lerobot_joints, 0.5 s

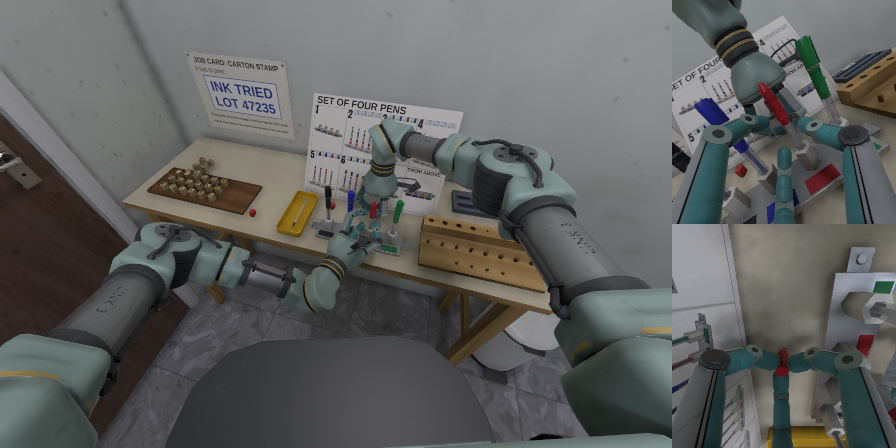R joints 84 14 -102 50 -113 91 58, 641 -148 35, 0 0 -100, -65 76 0, 10, tips 0 -14 132, 9 7 132, -13 4 132. L joints 67 12 -119 97 -21 -80 -127, 557 -106 84, 82 -57 0, -57 -82 0, 39, tips 0 26 146, 24 -13 147, -25 -13 146. Torso joints 361. Base. Camera 106 -5 593, 66 -3 -75, -5 -100 0
{"right_j1.pos": 83.8, "right_j2.pos": 14.4, "right_j3.pos": -101.7, "right_j4.pos": 49.6, "right_j5.pos": -112.9, "right_j6.pos": 90.6, "right_j7.pos": 58.2, "right_grip.pos": 7, "right_thumb_x.pos": 0.0, "right_thumb_y.pos": -13.8, "right_thumb_z.pos": 131.6, "right_index_x.pos": 8.6, "right_index_y.pos": 7.4, "right_index_z.pos": 131.5, "right_middle_x.pos": -13.2, "right_middle_y.pos": 3.7, "right_middle_z.pos": 132.0, "left_j1.pos": 66.8, "left_j2.pos": 12.3, "left_j3.pos": -119.0, "left_j4.pos": 97.2, "left_j5.pos": -20.8, "left_j6.pos": -79.6, "left_j7.pos": -126.9, "left_grip.pos": 27, "left_thumb_x.pos": 0.0, "left_thumb_y.pos": 26.4, "left_thumb_z.pos": 146.5, "left_index_x.pos": 24.3, "left_index_y.pos": -13.1, "left_index_z.pos": 146.7, "left_middle_x.pos": -24.5, "left_middle_y.pos": -13.4, "left_middle_z.pos": 146.4, "t1.pos": 361.3, "forward.pos": 0.0, "left.pos": 0.0, "turn_left.pos": 0.0}

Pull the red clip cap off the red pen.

{"right_j1.pos": 82.1, "right_j2.pos": 13.7, "right_j3.pos": -101.5, "right_j4.pos": 48.1, "right_j5.pos": -113.2, "right_j6.pos": 88.9, "right_j7.pos": 58.3, "right_grip.pos": 0, "right_thumb_x.pos": 0.0, "right_thumb_y.pos": -6.8, "right_thumb_z.pos": 127.6, "right_index_x.pos": 0.7, "right_index_y.pos": 1.3, "right_index_z.pos": 125.6, "right_middle_x.pos": -3.0, "right_middle_y.pos": -2.0, "right_middle_z.pos": 125.0, "left_j1.pos": 65.4, "left_j2.pos": 15.0, "left_j3.pos": -119.2, "left_j4.pos": 102.3, "left_j5.pos": -21.4, "left_j6.pos": -82.7, "left_j7.pos": -128.1, "left_grip.pos": 26, "left_thumb_x.pos": 0.0, "left_thumb_y.pos": 27.0, "left_thumb_z.pos": 146.3, "left_index_x.pos": 22.8, "left_index_y.pos": -13.0, "left_index_z.pos": 146.6, "left_middle_x.pos": -23.6, "left_middle_y.pos": -13.3, "left_middle_z.pos": 146.4, "t1.pos": 361.3, "forward.pos": 0.0, "left.pos": 0.1, "turn_left.pos": 0.0}
